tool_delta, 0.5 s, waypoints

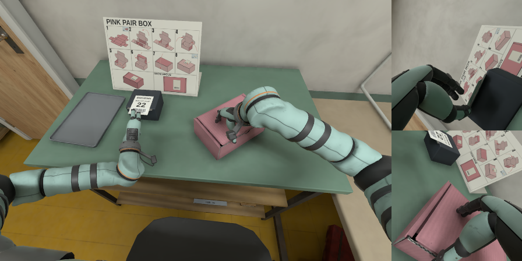R 95 451 328, 3 100 -4, -45 5 89, 81, tips 13 -11 103, 17 87 105, 3 90 105. L -223 477 399, -26 43 86, -17 86 -48, 20, tips 13 -23 104, 18 -55 105, 3 -55 105. Base. Head 6 50. Camera 1408, -1 81 59, 100 1 0

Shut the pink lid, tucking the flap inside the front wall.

R500501507508500500500t500500500i500502499m501497501 L500500500500500500501t500500500i500500500m500499500 B500500500
